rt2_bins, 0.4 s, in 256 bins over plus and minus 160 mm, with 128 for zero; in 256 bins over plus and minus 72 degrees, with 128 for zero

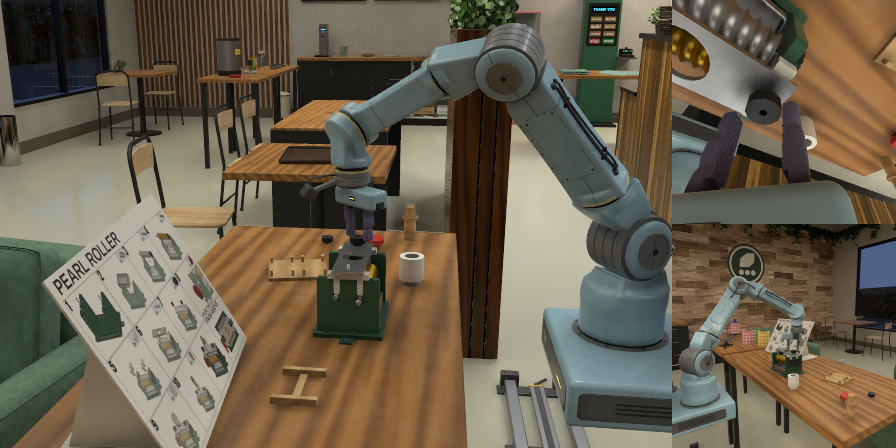R 561 -36 153, -2 0 -100, 74 -67 -1, 39. Base. Camera 399 1298 547, 14 -95 -27, -99 -14 0

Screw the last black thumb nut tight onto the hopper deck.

0 129 127 148 128 128 128 118 128 128 128
